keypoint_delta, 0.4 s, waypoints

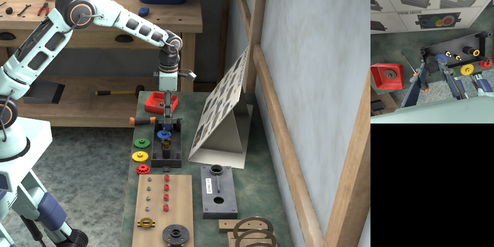R -38 959 1478, -1 100 -2, 2 -2 -100, 35. Base. Camera 1051, 1 56 83, 100 -3 0

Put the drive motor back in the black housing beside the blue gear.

R500508500501499465500500535 B500500500
